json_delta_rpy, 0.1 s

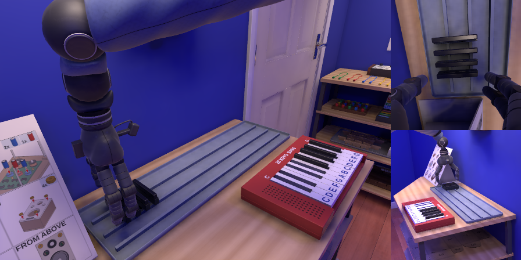R 902 191 66, 5 -1 -100, -99 9 -5, 112, tips 0 -68 177, 15 66 178, -15 66 178. Base. Camera 442 356 438, 66 -61 -43, -69 -72 -3

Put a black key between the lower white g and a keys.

{"arm": {"position": {"x": -0.4, "y": 0.3, "z": -3.6}, "grip": 0.71, "thumb": {"thumb_x": 0.0, "thumb_y": 4.6, "thumb_z": 0.0}, "index": {"index_x": 0.0, "index_y": -4.0, "index_z": 0.0}, "middle": {"middle_x": 0.0, "middle_y": -4.7, "middle_z": 0.0}}}
